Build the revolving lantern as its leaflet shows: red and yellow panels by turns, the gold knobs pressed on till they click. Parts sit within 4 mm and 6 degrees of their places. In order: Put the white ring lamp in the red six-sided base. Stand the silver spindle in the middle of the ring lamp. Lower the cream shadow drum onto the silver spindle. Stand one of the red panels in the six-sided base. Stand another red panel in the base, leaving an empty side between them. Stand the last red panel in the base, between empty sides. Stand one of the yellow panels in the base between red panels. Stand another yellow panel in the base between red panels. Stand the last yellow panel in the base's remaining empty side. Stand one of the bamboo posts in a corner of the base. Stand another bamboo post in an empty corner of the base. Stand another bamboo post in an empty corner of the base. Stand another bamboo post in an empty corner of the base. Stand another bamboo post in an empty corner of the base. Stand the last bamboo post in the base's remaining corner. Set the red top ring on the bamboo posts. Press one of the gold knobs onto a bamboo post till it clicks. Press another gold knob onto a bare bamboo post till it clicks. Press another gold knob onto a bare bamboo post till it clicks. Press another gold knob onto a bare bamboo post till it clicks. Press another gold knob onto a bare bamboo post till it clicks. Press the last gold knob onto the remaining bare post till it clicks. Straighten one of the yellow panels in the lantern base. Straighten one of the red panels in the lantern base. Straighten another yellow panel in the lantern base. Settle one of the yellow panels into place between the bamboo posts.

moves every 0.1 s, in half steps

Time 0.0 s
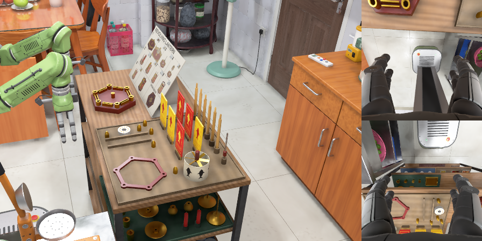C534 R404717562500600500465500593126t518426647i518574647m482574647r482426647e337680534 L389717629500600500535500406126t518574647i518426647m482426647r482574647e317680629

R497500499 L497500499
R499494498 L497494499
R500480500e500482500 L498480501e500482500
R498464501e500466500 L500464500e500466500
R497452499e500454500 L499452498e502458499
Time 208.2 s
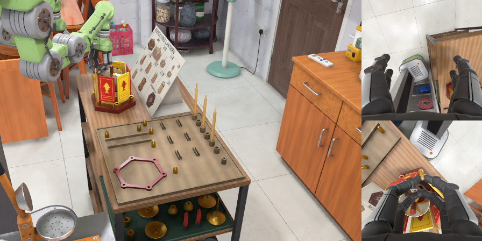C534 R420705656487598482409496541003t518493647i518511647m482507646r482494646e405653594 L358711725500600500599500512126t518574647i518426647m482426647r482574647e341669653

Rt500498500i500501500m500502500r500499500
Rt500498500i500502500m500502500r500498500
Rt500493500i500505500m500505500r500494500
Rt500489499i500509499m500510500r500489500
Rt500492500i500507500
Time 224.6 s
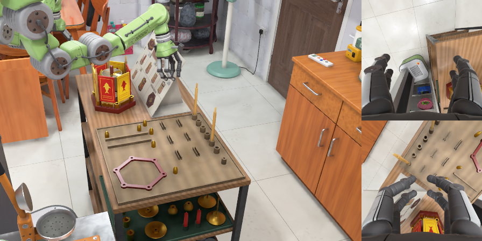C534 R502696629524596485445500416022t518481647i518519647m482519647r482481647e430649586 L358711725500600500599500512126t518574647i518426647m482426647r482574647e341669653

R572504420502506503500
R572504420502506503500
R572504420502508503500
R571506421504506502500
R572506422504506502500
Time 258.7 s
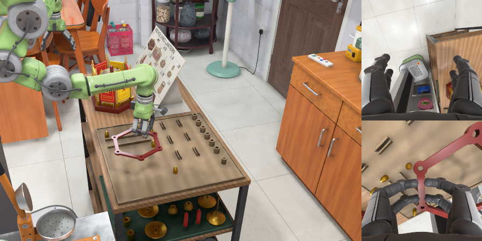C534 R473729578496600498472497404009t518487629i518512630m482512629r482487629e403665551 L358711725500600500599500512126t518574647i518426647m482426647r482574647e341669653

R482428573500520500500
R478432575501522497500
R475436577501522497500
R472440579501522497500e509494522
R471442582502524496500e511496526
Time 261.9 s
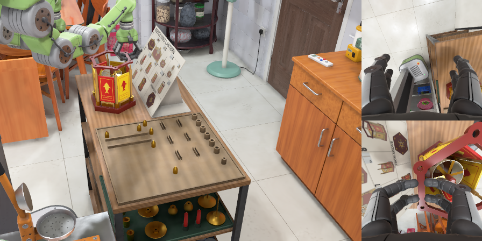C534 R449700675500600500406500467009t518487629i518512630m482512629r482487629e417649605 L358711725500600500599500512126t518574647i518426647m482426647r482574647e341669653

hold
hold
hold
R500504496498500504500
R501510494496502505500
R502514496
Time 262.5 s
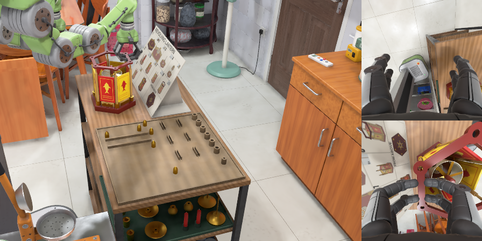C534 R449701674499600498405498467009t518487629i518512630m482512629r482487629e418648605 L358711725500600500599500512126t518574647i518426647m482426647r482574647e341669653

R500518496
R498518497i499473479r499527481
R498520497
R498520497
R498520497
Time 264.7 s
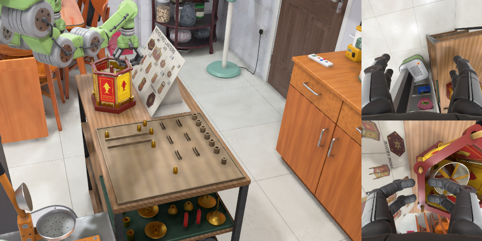C534 R449706674498600498405498468023t518481630i518519630m482519630r482481630e418651605 L358711725500600500599500512126t518574647i518426647m482426647r482574647e341669653

R501464497
R499466498
R498478497
hold
hold
hold
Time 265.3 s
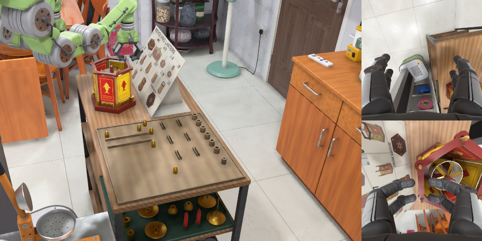C534 R449701674498600498405498468023t518481630i518519630m482519631r482481631e418648605 L358711725500600500599500512126t518574647i518426647m482426647r482574647e341669653

Rt501500501i500501501
Rt501494507i500507507m500506506r500494506
Rt500479514i500523515m500523515r500477515
Rt500461516i500542516m500542516r500458516
Rt500456510i500546509m500546509r500454509
Rt500468502m500532501
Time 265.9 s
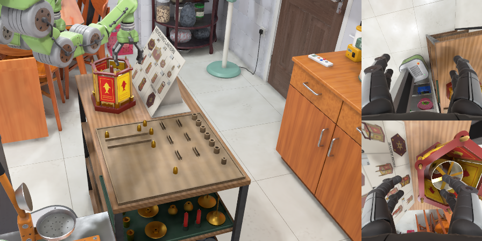C534 R449701674498600498405498468084t518451647i518551648m482550648r482450648e418648605 L358711725500600500599500512126t518574647i518426647m482426647r482574647e341669653

Rt500483498i500515498m500516498r500485498
hold
Rr500498499
R500498496t500505500i500498500m500497500r500502500
R501492494t500512500i500492500m500491500r500508500
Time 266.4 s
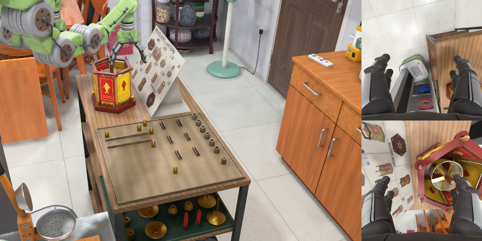C534 R449701674498600498405498468126t519426647i518574647m482574647r482427647e418648605 L358711725500600500599500512126t518574647i518426647m482426647r482574647e341669653

R502484492t500512500i500489500m500489500r500512500
R506480482500498500500t500509499i500490499m500489499r500511499
R506480472t500506499i500490499m500490499r500510499
R510480463502498499500t500505500i500490500m500489500r500511500
R515482455t500505500i500488500m500488500r500512500
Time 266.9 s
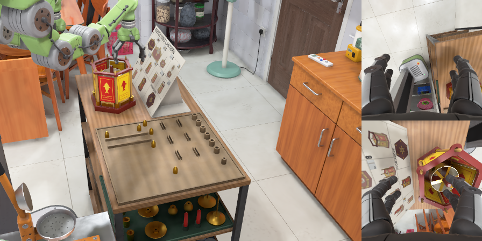C534 R451696669499600499406498467098t519443646i518556647m482556646r482444646e418648601 L358711726500600499599500512126t518574647i518426647m482426647r482574647e341669653

R518492449500502500500t500506500i500488500m500487500r500513500
R518500446t500507500i500489500m500488500r500512500
R523508446498506501500t500508500i500488500m500488500r500512500
R524514447498508501500t500508500i500488500m500488500r500512500
R524518447498508501500t500509500i500488500m500488500r500512500
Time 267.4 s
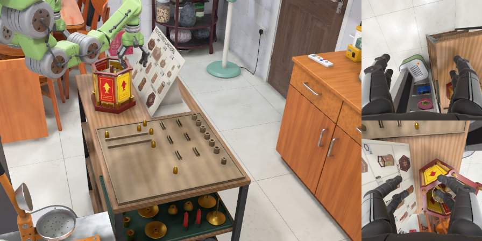C534 R457697656498600499405498470069t519454646i518539647m482538647r482463647e419652592 L358711725500600499599500512126t518574647i518426647m482426647r482574647e341669653

R524520447497506499500t500509500i500488500m500488500r500512500
R525524449t500510500i500488500m500489500r500510500
R523526450498502501500t500512500i500495500m500495500r500505500
R521530451498500501500t500512500i500495500m500496500r500504500
R521532451498498501500i500499500m500499500r500501500
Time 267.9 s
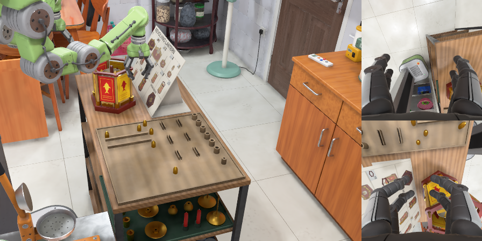C534 R463703644498600498404498474042t519468646i518526647m482525647r482475647e419657584 L358711725500600499599500512126t518574647i518426647m482426647r482574647e341669653

R518534453500496500500t500507498i500485496m500485496r500514496
R517536456500496500500t500501500i500498500m500499500r500501500
R516540457500496500500t500503500i500495499m500496499r500504499
R511544460502496499500t500512497i500487495m500488495r500513495
R507548462502498496500t500502501i500504501m500504501r500496501
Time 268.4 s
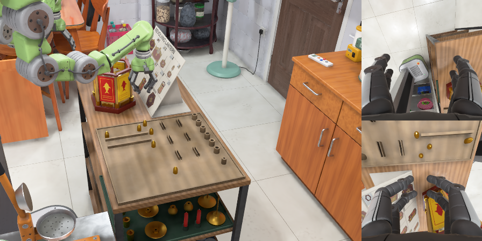C534 R468713633498600498405497470026t519476646i518518646m482518645r482482645e418664576 L358711725500600499599500512126t518574647i518426647m482426647r482574647e341669653

R507546465502498496500t500498501
R504548469503498498500
R502550473503498498500
R502548477502496496500
R501544483
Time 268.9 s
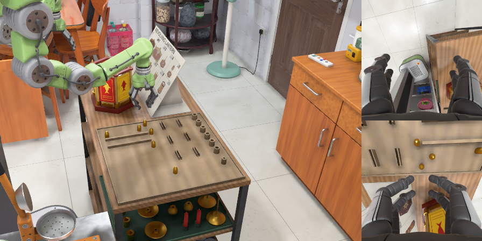C534 R470727625500600500405500468030t519477646i518522647m482522646r482478646e415671570 L358711725500600500599500512126t518574647i518426647m482426647r482574647e341669653

R500536488500498500500
R500530493500498500500
R500526496500498500500
R498522497500498500500
R498514497
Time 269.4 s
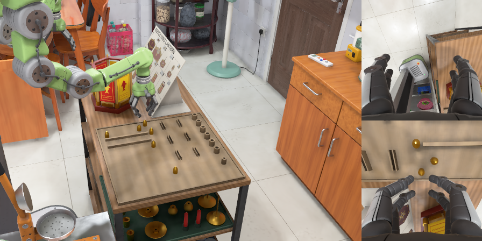C534 R470737623500600500406500465030t519477646i518523647m482523646r482477646e415674569 L358711725500600500599500512126t518574647i518426647m482426647r482574647e341669653

R498510497
R499506498
hold
R501500497
hold
hold
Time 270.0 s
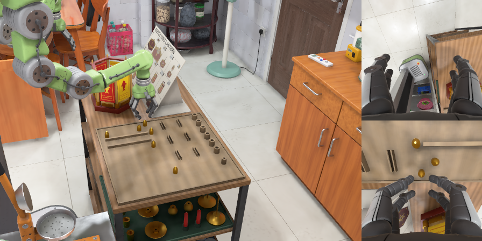C534 R470738623500600500406500465030t519477646i518523647m482523646r482477646e415674569 L358711725500600500599500512126t518574647i518426647m482426647r482574647e341669653

hold
hold
hold
R497500499
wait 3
R499512498
R499526498
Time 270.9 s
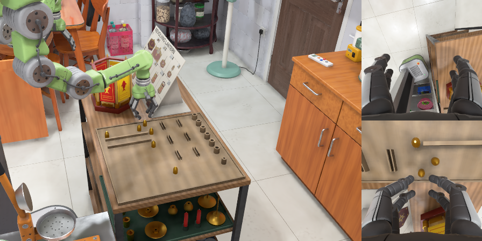C534 R470740624500600500406500465030t519477646i518523647m482523646r482477646e415674569 L358711725500600500599500512126t518574647i518426647m482426647r482574647e341669653

R499528498e504498502
R501522497
R500514496
R498504497
hold
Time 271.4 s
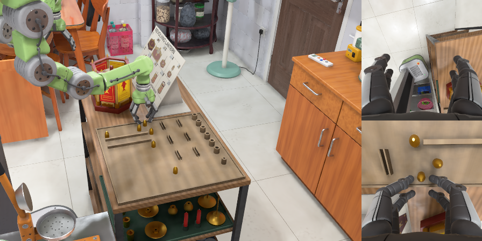C534 R470745623500600500406500465030t519477646i518523647m482523646r482477646e415674570 L358711725500600500599500512126t518574647i518426647m482426647r482574647e341669653

R499498498
Rt500502500i500497500m500497500r500502500
Rt500505500i500495500m500495500r500505500
Ri500495500
Rt500505500i500495500m500495500r500505500
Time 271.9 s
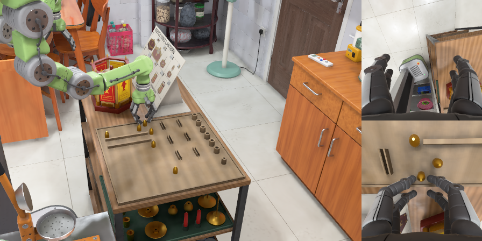C534 R470745623500600500406500465021t519482646i518518647m482518646r482481646e415675570 L358711725500600500599500512126t518574647i518426647m482426647r482574647e341669653

Rt500505500i500495500m500495500r500505500
Ri500495500m500495500r500505500
Rt500505500i500495500m500495500r500505500
Rt500499500i500499500m500495500r500505500
Rt500499500m500495500r500505500
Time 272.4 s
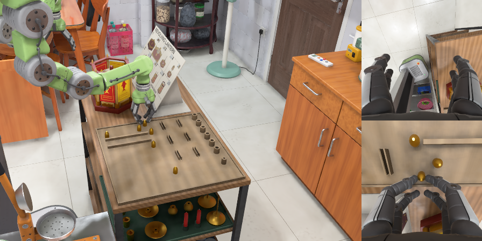C534 R470745623500600500406500465015t519485647i518515647m482511647r482488647e415674570 L358711725500600500599500512126t518574647i518426647m482426647r482574647e341669653

Rm500495500r500505500
Rm500495500r500505500
Rm500495500r500505500
Rt500504499i500494498m500496498r500504498
Rt500509496i500486494m500490494r500510494
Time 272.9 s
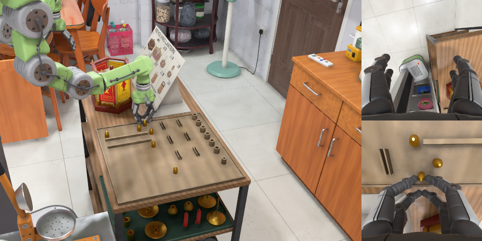C534 R470745623500600500406500465013t519485647i518514647m482506647r482493646e415674570 L358711725500600500599500512126t518574647i518426647m482426647r482574647e341669653

Rt500514494i500480491m500483490r500517490
Rt500514494i500480491m500483491r500517491
R499496498m500483491
R499480498
R497460502
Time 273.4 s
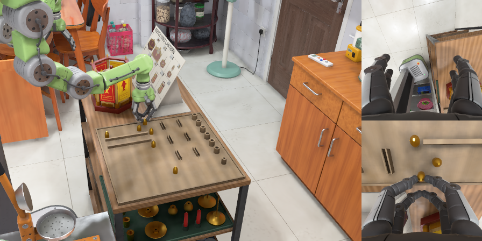C534 R470743624500600500406500465011t519486646i518512646m482505645r482494645e415674570 L358711725500600500599500512126t518574647i518426647m482426647r482574647e341669653

R491438515502502499500
R483420529503504498500
R475410539503504498500
R472406546502506499500
R471406551502506499500
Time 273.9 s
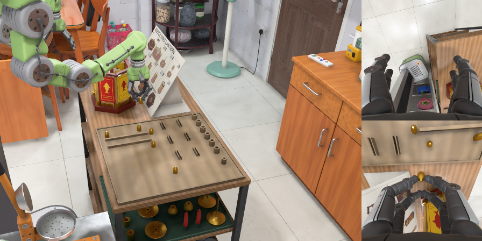C534 R464720634502600503405503469011t519486646i518512646m482505645r482494645e413669572 L358711725500600500599500512126t518574647i518426647m482426647r482574647e341669653

R467410553502506499500
R462412557503506501500
R458416557501506502500
R452422558498506504500
R447428562494506506500
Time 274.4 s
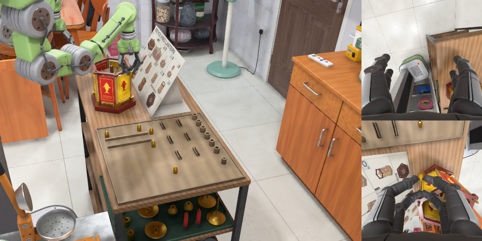C534 R453697649502600503403503475011t519486646i518512646m482505645r482494645e413658583 L358711725500600500599500512126t518574647i518426647m482426647r482574647e341669653

R446440572494508506500
R445452582495510503500
R446470588498510501500
R448484591504510500500
R449494593504508500500
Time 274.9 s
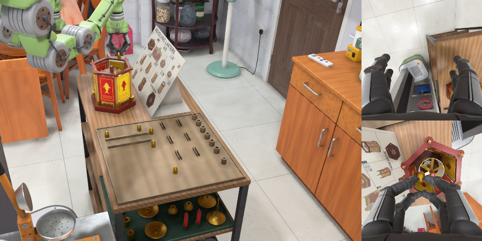C534 R440689670500600499401500483011t519486646i518512646m482505645r482494645e412647601 L358711726500600500599500512126t518574647i518426647m482426647r482574647e341669653

R449500593501506502500
R448506582501504502500
R446508569503504501500
R452510548504506500500
R465510531506508499500
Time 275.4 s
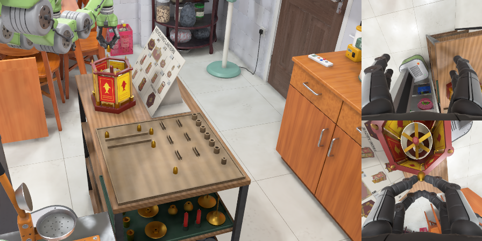C534 R425691692500600498401500489011t519486646i518512646m482505645r482494645e408640618 L358711726500600500599500512126t518574647i518426647m482426647r482574647e341669653

R481510512
R496508500
R502506496
R502506496
hold
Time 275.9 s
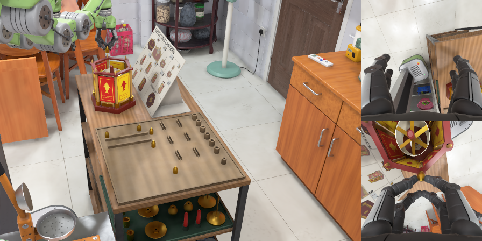C534 R424693693500600500400500490011t519486646i518512646m482505645r482494645e407641618 L358711725500600500599500512126t518574647i518426647m482426647r482574647e341669653

R498500497
hold
hold
hold
hold
R501498494
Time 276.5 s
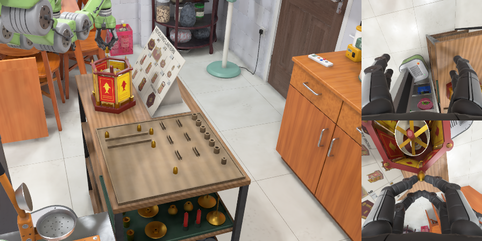C534 R423693694500600500400500490011t519486646i518512646m482505645r482494645e407641618 L358711725500600500599500512126t518574647i518426647m482426647r482574647e341669653

hold
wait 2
R501500494
R501500494502500499500
R501502494
R500504496
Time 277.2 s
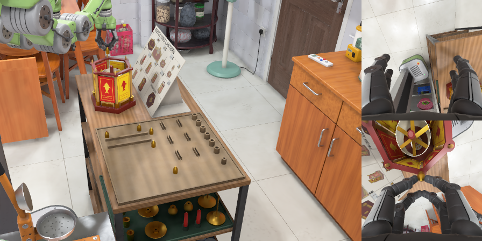C534 R424693693500600501400501490011t519486646i518512646m482505645r482494645e407642617 L358711725500600500599500512126t518574647i518426647m482426647r482574647e341669653

R501508497
R499512498
R498516497
R499522494
R500522493
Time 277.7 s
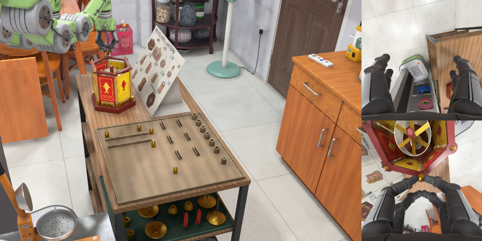C534 R424696693501600501400501490011t518486646i518512646m482505645r482494645e407643617 L357711725500600500599500512126t518574647i518426647m482426647r482574647e341669653

hold
hold
hold
R498500497t500518492i500477489m500479488r500521488
R498504497t500527485i500464478m500466476r500533477
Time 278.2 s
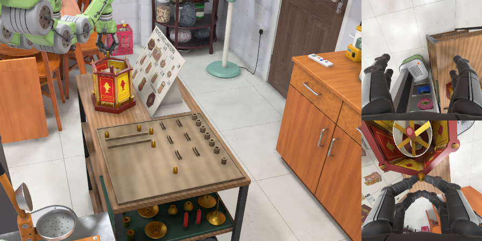C534 R424698693500600501400501490010t519486646i518512646m482505645r482495645e407644617 L358711725500600500599500512126t518574647i518426647m482426647r482574647e341669653

R500510496t500532480i500458470m500460468r500539469
R500516496t500532480i500457470r500540468
R499518494
R497522492
R500522493
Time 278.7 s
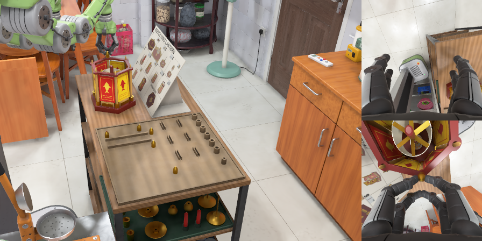C534 R424699693501600501400501490009t519488645i518512646m482504645r482495645e407644617 L357711725500600500599500512126t518574647i518426647m482426647r482574647e341669653

Ri500456469
hold
hold
R500510493
R499500494
